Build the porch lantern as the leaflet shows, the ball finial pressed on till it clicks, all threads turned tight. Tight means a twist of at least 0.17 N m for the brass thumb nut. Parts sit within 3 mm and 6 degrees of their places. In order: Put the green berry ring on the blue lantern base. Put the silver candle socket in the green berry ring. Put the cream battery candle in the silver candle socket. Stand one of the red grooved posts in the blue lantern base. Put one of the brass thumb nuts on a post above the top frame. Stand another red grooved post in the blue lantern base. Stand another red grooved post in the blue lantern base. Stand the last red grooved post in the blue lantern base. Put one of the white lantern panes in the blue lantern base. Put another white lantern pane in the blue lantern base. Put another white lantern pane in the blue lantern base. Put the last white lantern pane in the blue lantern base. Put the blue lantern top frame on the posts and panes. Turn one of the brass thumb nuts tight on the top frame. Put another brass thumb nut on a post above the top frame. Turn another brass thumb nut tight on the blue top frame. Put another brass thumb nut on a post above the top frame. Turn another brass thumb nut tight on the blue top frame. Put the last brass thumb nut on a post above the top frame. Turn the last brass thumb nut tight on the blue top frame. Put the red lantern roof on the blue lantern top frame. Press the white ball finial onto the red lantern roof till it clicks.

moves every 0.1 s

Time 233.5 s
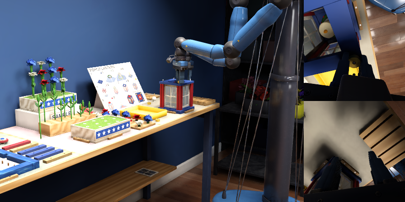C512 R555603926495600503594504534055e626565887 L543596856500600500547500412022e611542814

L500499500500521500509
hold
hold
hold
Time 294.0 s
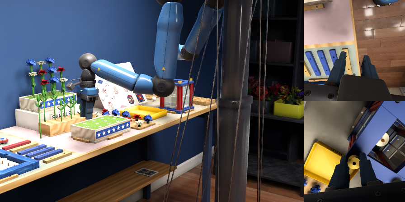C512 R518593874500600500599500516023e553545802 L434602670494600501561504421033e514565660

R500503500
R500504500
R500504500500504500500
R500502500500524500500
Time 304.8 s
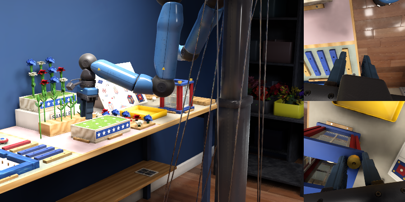C512 R518595874499600500401499516032e553545802 L434602670494600501561504421033e514565660

R500499500500442500500
R500499499500443500500
R500500499500443500500
R500500500500443500500
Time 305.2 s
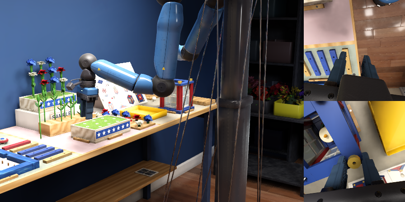C512 R518595874500600500432500427032e553545802 L434602670494600501561504421033e514565660

R500500500501443500500
R500500500501443500500
R500500500500443499500
R500499500500443499500
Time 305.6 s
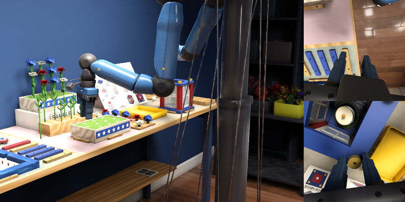C512 R518595874500600501502501400032e553545802 L434602670494600501561504421033e514565660

R500499500500443500500
R501500500500443500500
R501500500500443500500
R500500500500443500500
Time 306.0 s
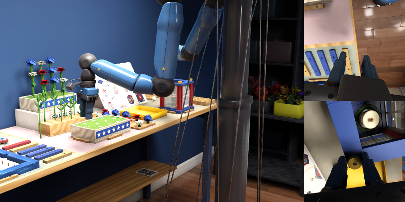C512 R518595874500600500578500437032e553545802 L434602670494600501561504421033e514565660

R500499500500443500500
R500499499501446500468
R500500499501467500500
R500500500500489500500
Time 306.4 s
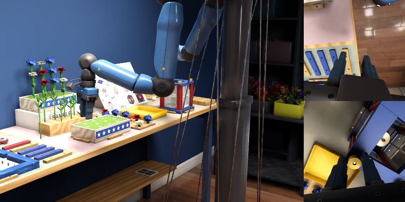C512 R518595874500600501599500514032e553545802 L434602670494600501561504421033e514565660

hold
hold
R500500500500500500500
R500500500500504500500
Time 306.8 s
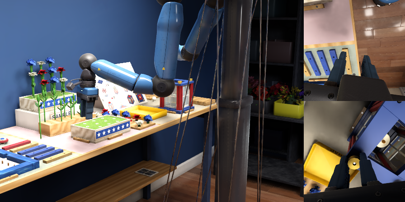C512 R518595874500600500599500516024e553545802 L434602670494600501561504421033e514565660

R500500500500524500500
R500500500500546500500
R500500500500555500500
R500500500500557501500
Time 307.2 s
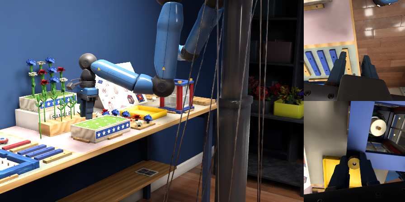C512 R518595874500600501595500469024e553545802 L434602670494600501561504421033e514565660

R499500500500557501500
R499500500500557501500
R499500500500557501500
R499500500500557501500
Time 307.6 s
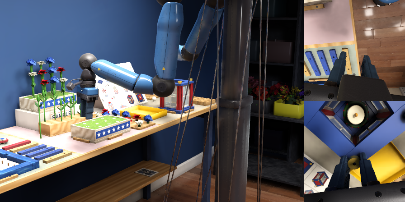C512 R518595874500600500528500404024e553545802 L435602670494600501561504421033e514565660

R499500500500557501500
R499500500500558501500
R499500501500558500500
R499500501500557500500
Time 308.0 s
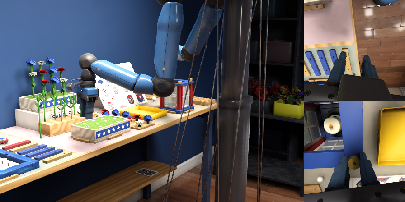C512 R518595874500600500453500412024e553545802 L435602670494600501561504421033e514565660

R499500501500557501500
R499500501500557501500
R499500501500557501500
R499500501500557501500
